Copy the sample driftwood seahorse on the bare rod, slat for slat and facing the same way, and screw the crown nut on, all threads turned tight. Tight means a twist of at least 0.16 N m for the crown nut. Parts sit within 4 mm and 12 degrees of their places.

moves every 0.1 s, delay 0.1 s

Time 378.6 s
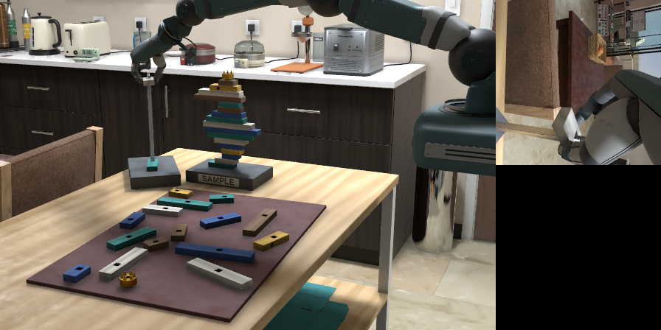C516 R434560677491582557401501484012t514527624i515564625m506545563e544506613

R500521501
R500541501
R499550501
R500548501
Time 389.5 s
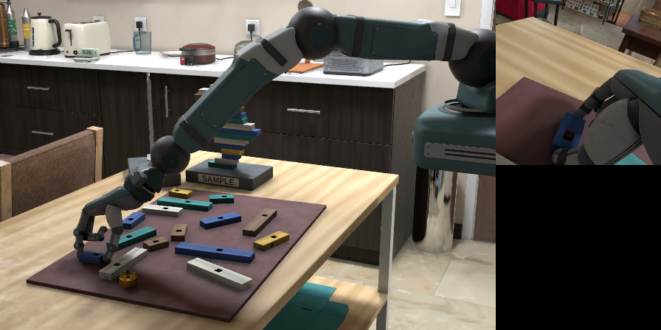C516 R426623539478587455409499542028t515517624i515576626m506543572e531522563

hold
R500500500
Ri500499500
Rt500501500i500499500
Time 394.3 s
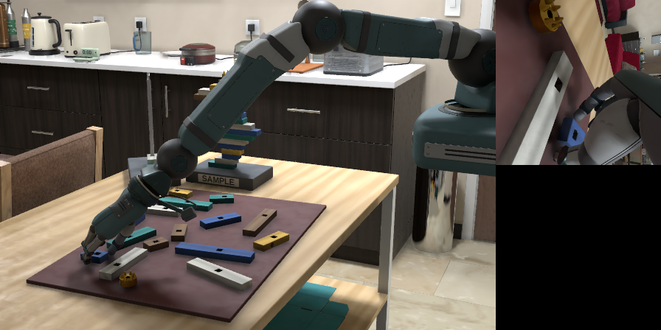C516 R429623537458584536434499425024t515520625i515574625m506543574e532520557

Ri500496500
Rt500503500i500496500
Ri500496500
Rt500504499i500495499m500500499
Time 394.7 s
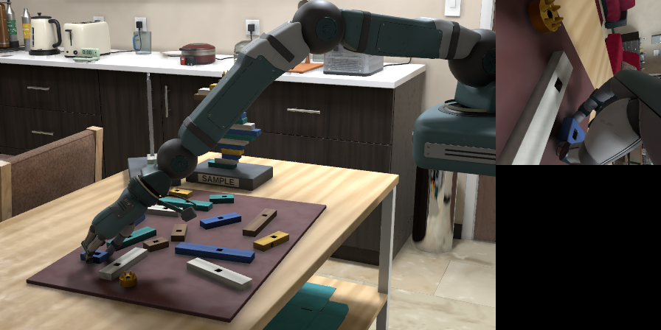C516 R429623537458584536434499425016t515525624i515570625m506543574e532520557

Rt500501500i500498500
Rt500505499i500495499
Rt501511498i502489498m500500497
Rt501514496i502485496
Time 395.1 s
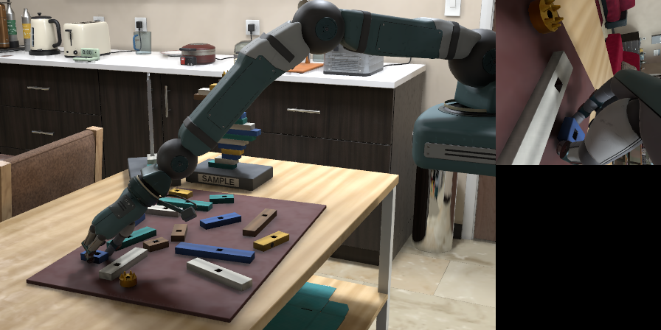C516 R429623537458584536434499425013t515527624i516567625m506543573e532520557

Rt501512497i502488497m500500497
R500500500499501499500t501510497i501489497m500500497
Rt500508499i500491498m500500497
Rt500507499i500492498m500500497
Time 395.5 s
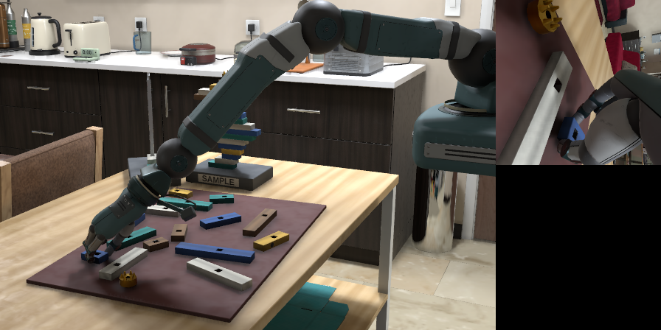C516 R429623537459584536433499425012t516528624i516567625m506544569e532520557

Rt500506499i501493499m500500497
Rt500505499i501495499m500500497
Rt500503499i501496499
Rt500502499i500497499m500501499
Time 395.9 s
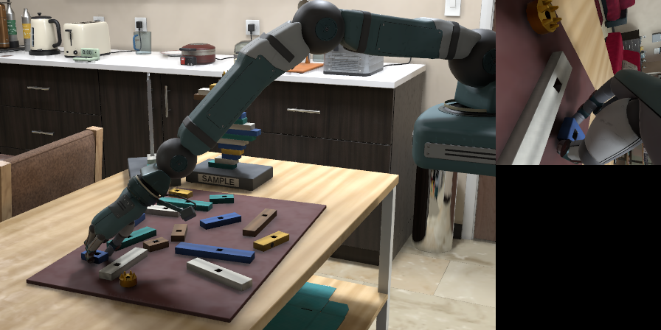C516 R429623537459584536433499425013t515527624i515567625m506544566e532520557

Rt500501500i500499500m500500501
Rt500499500i500501500
Rt500497500i500503500
Ri500503500
hold
Rt500499500m500500504
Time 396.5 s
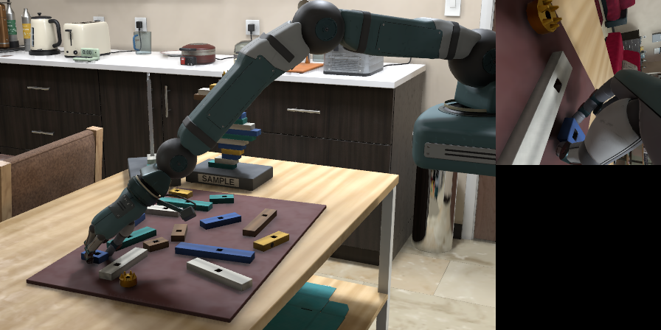C516 R429623537459584536433499425018t515524624i515571625m506544566e532520557

Rt500499500m500500506
Rm500500506
Rm500499503
Rm500500502
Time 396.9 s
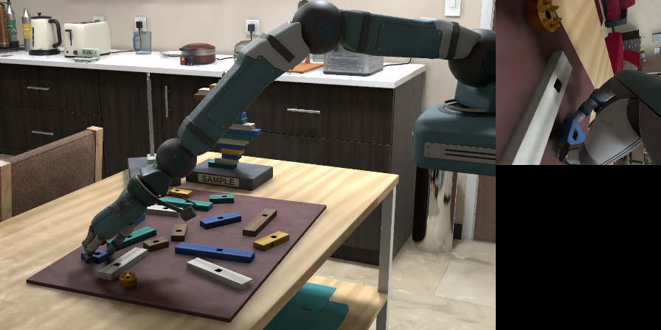C516 R429623537459584536433499425019t515523624i515571625m506543572e532520557

R501500501501498502500t500504500i500496500m500500502
R503502500510489514500t501506499i501493499m500501501
R505504499518482524500t500503500i500496500m500501501
R504503499514487518500t500506499i500494499m500500499
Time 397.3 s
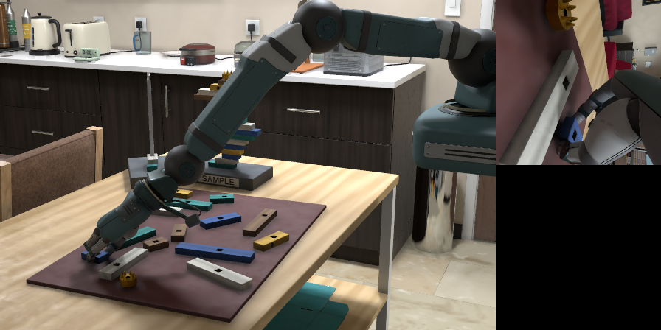C516 R429624537439569539445499416014t515526624i516567625m506543574e533520556

R501501500504496505500t501512497i501488496m500500497
R498499501492507490500t501515496i502485495
R496496501485514480500t501512497i502488497m500500497
R497496501489511484500m500500497
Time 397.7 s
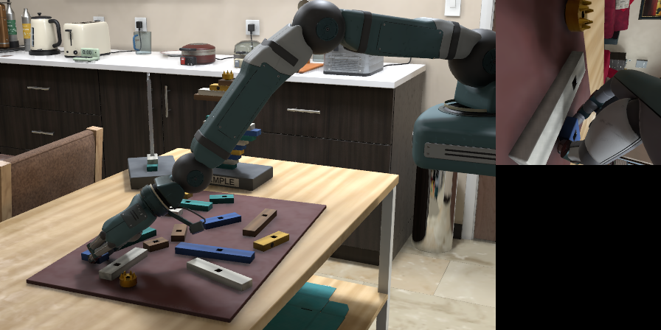C516 R429623537449577538439499420012t515528624i516566625m507544571e533519557

Rm500500497
Rt501510498i501490498m500500497
R500500499500500500500t501509498i501491498m500500497
Rt501507499i501494499
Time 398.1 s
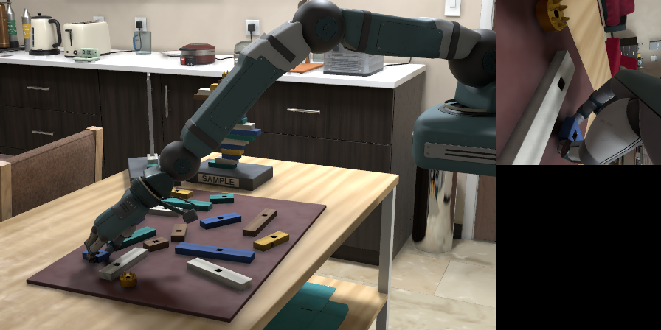C516 R429623537455581537436499423012t515528624i516566625m507544567e533519557

R500500500t500502499i500498499m500500501
Rt500499500i500501500
Rt500497500i500502500m500500502
Ri500502500
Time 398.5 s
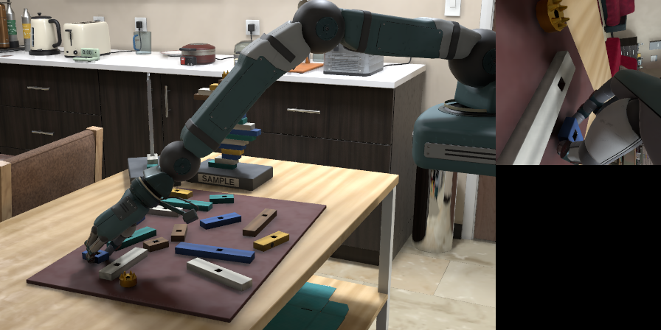C516 R429623537455581537436500423015t515526624i516568625m507544568e533519557

hold
Ri500501500m500500501
Rt500499500i500501500m500500504
Rt500498500i499502500m500500505
hold
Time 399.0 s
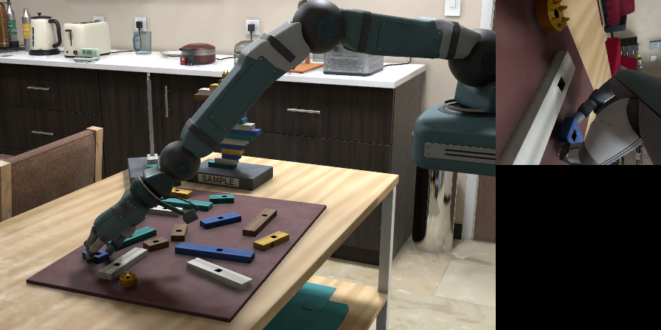C516 R429623537455581537436500423017t515524624i516569625m507543571e533519557

hold
Rm500500501
hold
R501500500501499501500t500504500i500495500
R502501500504496505500
R502501500507493509500i500495500
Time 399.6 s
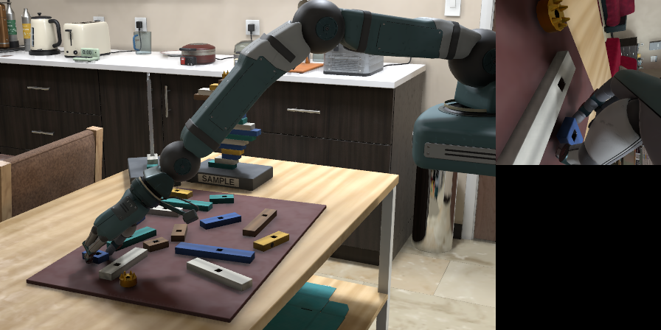C516 R429623537453580537438500422016t515525624i515569625m507543573e533519557

R502501500505494507500t500503501i500495500
Rt501502500i501496499
Rt501510498i502489497m500500498
R500498501500500500500t502518494i503483494m500500497
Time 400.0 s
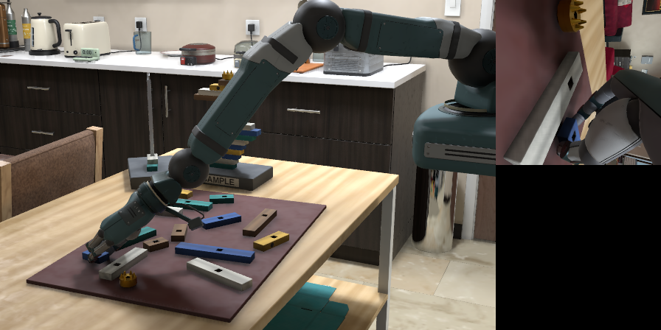C516 R429623537444574538443500418014t515526625i515566626m507543574e533519556

R500490505500501500500t502520494i503481494m500500497
R501480511500502500500t502521493i503480493m500500497
R501472521500503500500t502520494m500500497
R501467532500505500500m500500497
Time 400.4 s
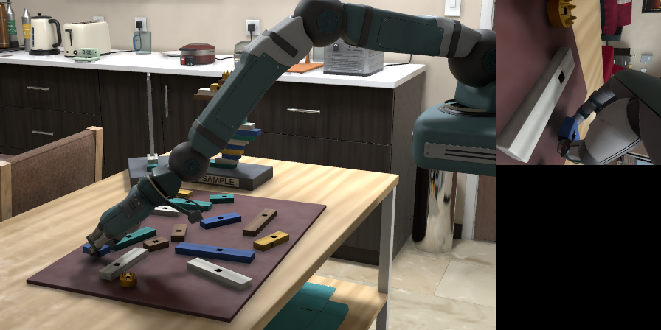C516 R429619539445574539442499419011t515528624i516565625m507543570e533515558

R501466541500506499500m500500497
R502465546500507499500
R502465549500508500500m500500497
R501466552500508500500
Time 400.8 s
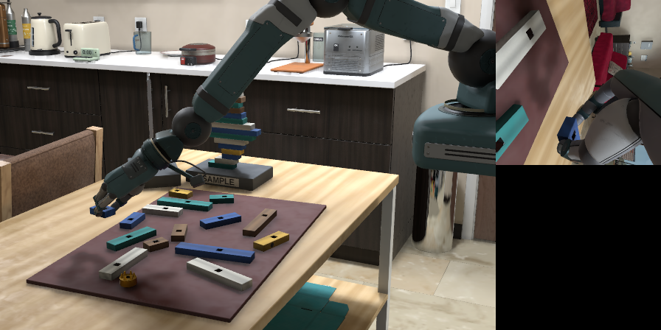C516 R430602558449574544434499425011t515528624i516565625m507544566e538499567

R501468553500508500500
R502469553500508500500m500501498
R502469554500508500500
R502470554500508499500
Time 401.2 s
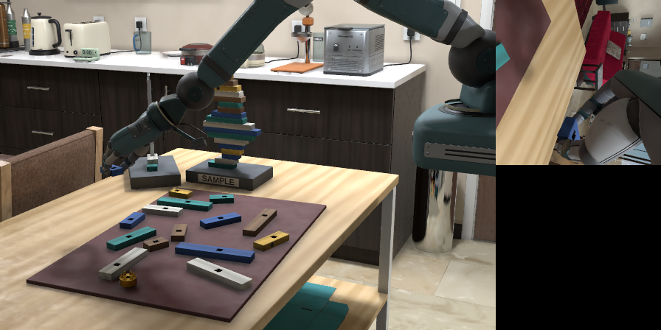C516 R431590577454574549426499432011t515528624i516565625m507544564e542492574

R501470554500508499500
R501471555500508500500
R502471555500508500500
R502471556500508500500
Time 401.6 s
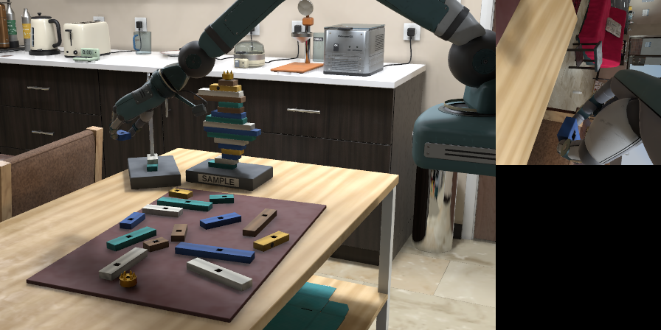C516 R432577600461574555418500442012t515528624i516565625m507545563e546485583

R502473556500508500500
R502474556500508500500
R502474556500508500500
R502474556500508500500
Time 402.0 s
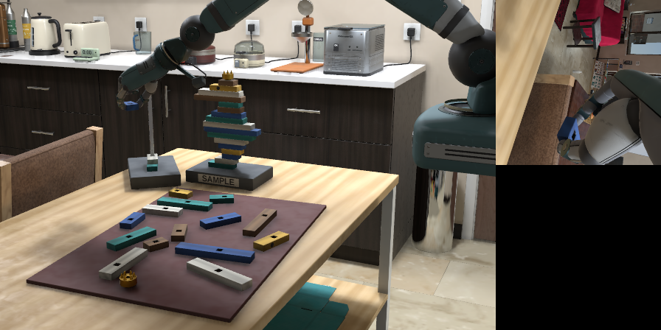C516 R432564627469574560411500454012t515528624i516565625m507545563e550483593

R502476557500508500500
R502477558500508500500
R502479558501508501500
R503481557501508501500
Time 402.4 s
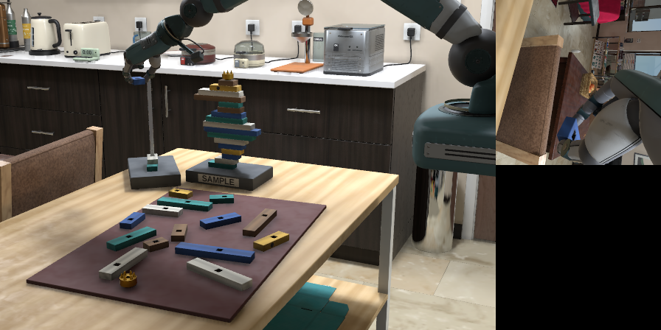C516 R433553652477574563406500465012t515528624i516565625m507545563e550487602

R503486553500507500500
R502491546500506500500
R501500535501504500500
R501507524501503500500
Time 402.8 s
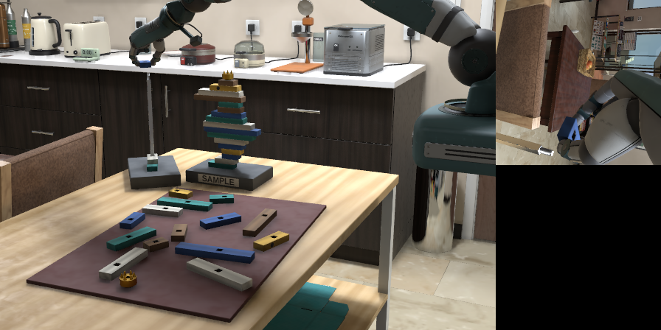C516 R434548671483574565403500474012t515528624i516565625m507545563e549493608

R501506513
hold
R501500501
hold
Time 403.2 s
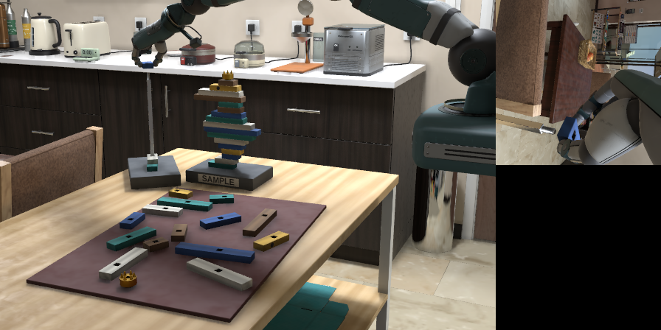C516 R434550678484574565403500477012t515528624i516565625m507545563e547497611

R500500500
hold
hold
R499500499
R499500500
